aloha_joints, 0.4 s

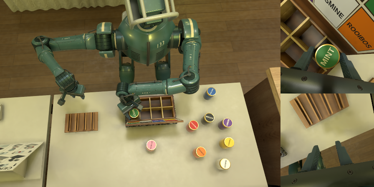R joints 136 90 -117 126 -78 106 -130, 308 -378 914, 0 0 -100, -22 -98 0, 40. L joints 105 -8 -100 89 90 -91 129, 403 -89 859, 29 20 -94, 56 -83 0, 61. Torso joints 258. Base. Camera 698 -67 1929, -36 2 -93, 5 100 0
[1.838, -0.143, -1.749, 1.546, 1.571, -1.593, 2.256, 0.56, 2.369, 1.574, -2.034, 2.202, -1.366, 1.841, -2.265, 0.36, 0.258, 0.000, 0.000, 0.000]

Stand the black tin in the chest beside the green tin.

[1.886, -0.089, -1.694, 1.587, 1.609, -1.643, 2.237, 0.62, 2.369, 1.572, -2.034, 2.202, -1.365, 1.841, -2.264, 0.36, 0.258, 0.000, 0.000, 0.000]
